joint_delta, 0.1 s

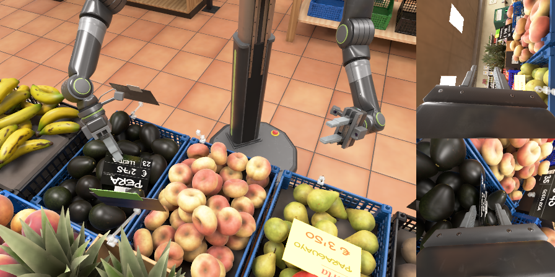R joints -20 64 66 116 -45 29, 345 -642 202, 56 23 -80, 82 3 58, 44. L joints 26 -9 36 111 -79 -47, 524 -86 265, 17 -93 32, 25 -28 -93, 40. Torso joints 888. Camera 941 -562 880, -63 20 -75, 33 94 -2

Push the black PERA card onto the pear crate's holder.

R519479481493497482490 L499500502500500500500
